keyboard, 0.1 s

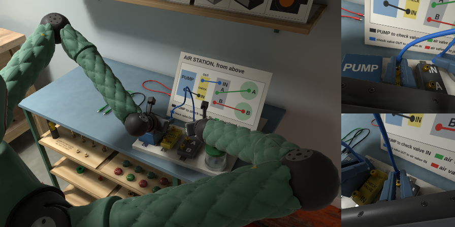R 53 835 1024, -18 53 83, 98 0 21, 10. L -45 836 1059, 54 48 69, 79 0 -61, 10. Base. Camera 941, -3 60 80, 100 5 0

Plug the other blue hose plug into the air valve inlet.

R> a1 f1 x10 L> d1 f1 s1 x10
